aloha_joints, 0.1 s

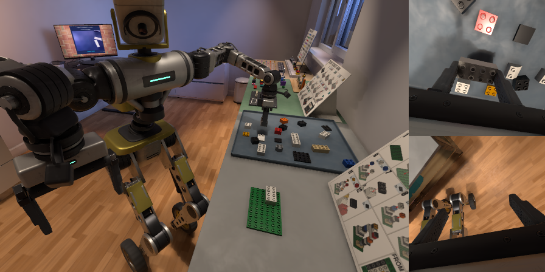R joints -11 116 17 123 114 -80 38, 331 -327 225, 0 0 -100, 0 -100 0, 110. L joints 86 114 -101 118 84 -76 35, 229 500 68, 0 0 -100, 51 -86 0, 63. Torso joints 330. Base. Camera 658 -357 520, -60 61 -51, 71 70 1
[1.503, 1.984, -1.764, 2.056, 1.474, -1.332, 0.614, 0.57, -0.187, 2.029, 0.297, 2.152, 1.997, -1.398, 0.655, 1.00, 0.330, 0.000, 0.000, 0.000]

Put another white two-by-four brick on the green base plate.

[1.504, 1.932, -1.717, 2.119, 1.481, -1.381, 0.725, 0.47, -0.190, 2.031, 0.299, 2.151, 1.998, -1.397, 0.655, 1.00, 0.330, 0.000, 0.000, 0.000]
